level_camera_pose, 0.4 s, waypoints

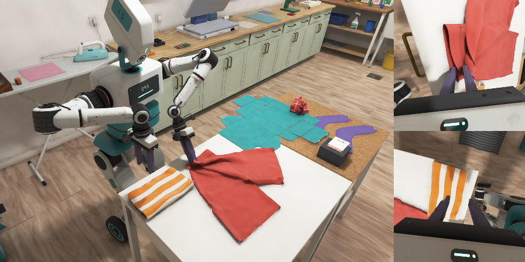R -193 805 852, 0 100 0, -76 0 65, 59. L 8 921 1022, 37 85 -38, 60 -53 -60, 22. Base. Camera 1099, 2 59 81, 100 -3 0
R452701463500600500424500565059 L502730506537585462560447440022 B500500500

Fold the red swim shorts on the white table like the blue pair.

L501730506536586463560448439022
